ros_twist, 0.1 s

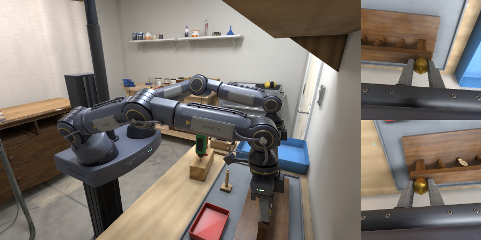R 728 -148 140, 17 0 -99, 1 100 0, 26. L 730 172 141, 17 0 -99, 0 100 0, 25. Base. Camera 722 -597 542, -46 82 -33, 88 48 -1

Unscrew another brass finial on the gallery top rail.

right_twist: {linear: {x: -0.002, y: -0.002, z: 0.025}, angular: {x: 0.00, y: 0.00, z: 0.00}}
right_gripper: {position: 0.010}
left_twist: {linear: {x: 0.003, y: 0.000, z: 0.023}, angular: {x: 0.00, y: 0.00, z: 0.00}}
left_gripper: {position: 0.010}
cmd_vel: {linear: {x: 0.000, y: 0.000}, angular: {z: 0.00}}
